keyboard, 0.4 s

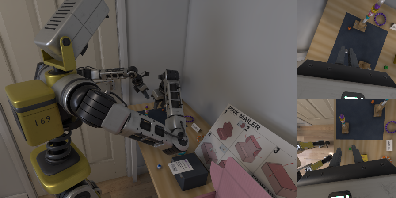R 57 441 824, -20 91 37, 87 -1 50, 33. L -7 509 1088, 42 88 21, 44 0 -90, 12. Base. Camera 648, 0 44 90, 100 0 0

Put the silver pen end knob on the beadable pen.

R> d20 r15 s36 e1 L> a22 r39 s81 e2 x4
